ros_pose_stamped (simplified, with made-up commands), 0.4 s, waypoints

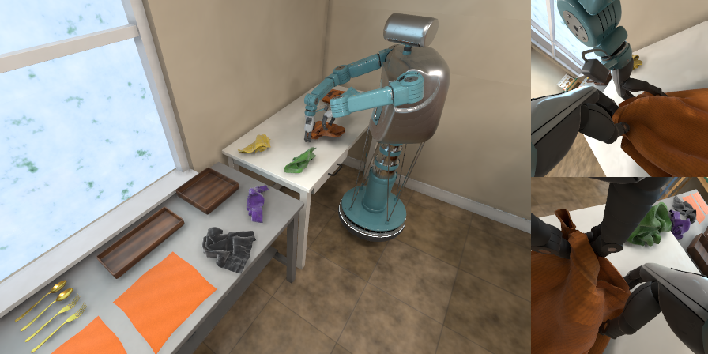R 486 22 836, -10 -39 -92, 22 89 -40, 70, tips 15 4 124, 21 89 126, 4 89 125. L 391 41 909, 9 7 -99, -82 -55 -12, 1, tips 17 -43 122, 21 -60 126, 4 -58 125. Base. Camera 423 1509 1759, 18 -74 -65, -98 -20 -4
right_pose: {position: {x: 0.4857, y: 0.0217, z: 0.8357}, orientation: {x: -0.118, y: -0.972, z: 0.202, w: 0.025}}
right_gripper: {position: 0.0697}
right_thumb: {thumb_x: 0.0152, thumb_y: 0.0043, thumb_z: 0.1244}
right_index: {index_x: 0.0210, index_y: 0.0887, index_z: 0.1256}
right_middle: {middle_x: 0.0038, middle_y: 0.0893, middle_z: 0.1253}
left_pose: {position: {x: 0.3910, y: 0.0413, z: 0.9087}, orientation: {x: -0.881, y: 0.469, z: -0.025, w: 0.053}}
left_gripper: {position: 0.0014}
left_thumb: {thumb_x: 0.0172, thumb_y: -0.0428, thumb_z: 0.1222}
left_index: {index_x: 0.0215, index_y: -0.0603, index_z: 0.1257}
left_middle: {middle_x: 0.0039, middle_y: -0.0583, middle_z: 0.1248}
base: {forward: 0.0000, left: 0.0000, turn_left: 0.000}

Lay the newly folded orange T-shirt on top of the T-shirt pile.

right_pose: {position: {x: 0.4838, y: 0.0225, z: 0.8326}, orientation: {x: -0.111, y: -0.969, z: 0.220, w: 0.024}}
right_gripper: {position: 0.0633}
right_thumb: {thumb_x: 0.0152, thumb_y: 0.0103, thumb_z: 0.1244}
right_index: {index_x: 0.0210, index_y: 0.0867, index_z: 0.1256}
right_middle: {middle_x: 0.0038, middle_y: 0.0873, middle_z: 0.1253}
left_pose: {position: {x: 0.3915, y: 0.0420, z: 0.9099}, orientation: {x: -0.881, y: 0.469, z: -0.025, w: 0.053}}
left_gripper: {position: 0.0000}
left_thumb: {thumb_x: 0.0209, thumb_y: -0.0754, thumb_z: 0.1033}
left_index: {index_x: 0.0193, index_y: -0.0325, index_z: 0.1124}
left_middle: {middle_x: 0.0046, middle_y: -0.0463, middle_z: 0.1187}
